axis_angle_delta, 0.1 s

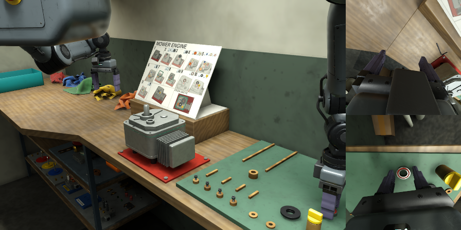R 209 -634 30, 0 0 -100, -95 32 0, 49. L 590 229 193, 0 0 -100, 0 -100 0, 94. Base. Camera -512 -499 521, 88 34 -34, 34 -94 -4

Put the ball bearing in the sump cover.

right position: 0.0 -0.1 0.0; gripper: 0.9
left position: 0.0 0.0 0.0
base: 0.0 0.0 0.0
